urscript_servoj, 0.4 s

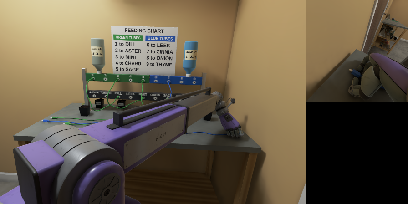R joints 13 88 314 -40 -97 144, 792 -317 -2, 28 -35 -90, -85 -52 -7, 9, tips 18 28 104, 18 68 105, 6 36 87, -9 31 78, -18 32 70. Torso joints 570. Base. Camera -112 -224 402, 87 40 -28, 42 -91 3
servoj([0.2278, 1.5322, 0.314, -0.6976, -1.6896, 2.5085])
rq_move(231)
set_thumb([0.018, 0.028, 0.104])
set_index([0.018, 0.068, 0.105])
set_middle([0.006, 0.036, 0.087])
set_ring([-0.009, 0.031, 0.078])
set_little([-0.018, 0.032, 0.070])
set_torso([0.570])
set_base([0.000, 0.000, 0.0000])

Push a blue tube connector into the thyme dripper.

servoj([0.2277, 1.5298, 0.314, -0.6961, -1.6872, 2.5096])
rq_move(248)
set_thumb([0.018, 0.033, 0.104])
set_index([0.019, 0.063, 0.105])
set_middle([0.006, 0.035, 0.086])
set_base([0.000, 0.000, 0.0001])
